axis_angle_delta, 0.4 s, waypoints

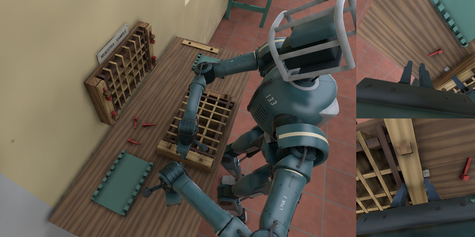R 393 103 71, 0 0 -100, 26 96 0, 41. L 420 340 172, 0 0 -100, 26 -97 0, 18. Base. Camera 376 612 1039, 6 -58 -81, -99 -12 1

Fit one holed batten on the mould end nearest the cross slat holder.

right position: 0.0 0.0 -0.1; gripper: 5.4
left position: 0.0 0.0 0.0
base: 0.0 0.0 0.0
